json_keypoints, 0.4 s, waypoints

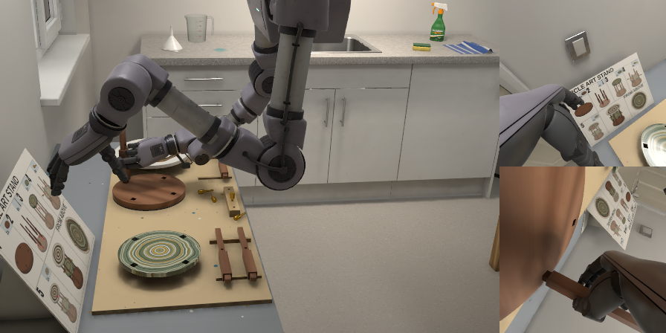R 398 -434 910, 82 -51 -26, 52 85 -2, 16, tips 15 30 124, 22 61 125, 5 61 125, -12 43 56, -28 40 51. L 421 223 1147, -13 -25 -96, -99 13 10, 96, tips 15 12 123, 26 -105 124, 5 -106 125, -16 -106 122, -40 -102 103. Base. Camera 292 1302 1629, -15 -91 -39, -99 15 3
{"right": {"points": [299.3, -372.5, 941.4, 388.4, -448.7, 910.3, 407.1, -418.3, 909.8], "thumb": [14.8, 30.5, 123.8], "index": [21.7, 61.3, 125.3], "middle": [5.0, 61.1, 124.7], "ring": [-11.7, 42.5, 55.7], "little": [-27.7, 40.1, 51.0]}, "left": {"points": [436.1, 253.3, 1262.6, 363.5, 230.7, 1153.1, 478.0, 216.0, 1141.8], "thumb": [15.0, 12.0, 123.1], "index": [25.9, -105.4, 124.4], "middle": [5.0, -106.2, 125.3], "ring": [-16.1, -106.4, 121.7], "little": [-39.7, -102.0, 103.2]}, "base": [0.0, 0.0, 0.000]}

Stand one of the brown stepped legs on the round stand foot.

{"right": {"points": [298.3, -372.5, 930.2, 391.1, -442.6, 898.8, 402.2, -424.5, 898.5], "thumb": [18.9, 63.0, 109.8], "index": [20.7, 43.2, 118.3], "middle": [5.0, 44.1, 116.5], "ring": [-11.6, 42.5, 55.6], "little": [-27.5, 40.2, 51.0]}, "left": {"points": [435.9, 253.3, 1262.5, 363.4, 230.5, 1153.0, 477.9, 215.8, 1141.7]}, "base": [0.0, 0.1, 0.000]}
